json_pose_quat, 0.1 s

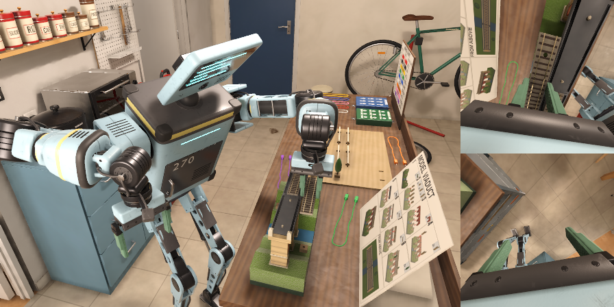R 411 -369 215, 0 0 -100, 0 -100 0, 110. L 572 79 205, 0 0 -100, -87 -49 0, 33. Base. Camera 1030 -618 788, -66 57 -48, 67 74 -5
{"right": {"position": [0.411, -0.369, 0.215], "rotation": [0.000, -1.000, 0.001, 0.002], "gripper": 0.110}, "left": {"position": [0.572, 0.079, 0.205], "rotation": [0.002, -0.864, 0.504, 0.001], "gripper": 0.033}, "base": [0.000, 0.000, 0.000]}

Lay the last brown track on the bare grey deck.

{"right": {"position": [0.411, -0.369, 0.216], "rotation": [0.001, -1.000, 0.001, 0.001]}, "left": {"position": [0.569, 0.032, 0.206], "rotation": [0.002, -0.862, 0.507, 0.000], "gripper": 0.023}}
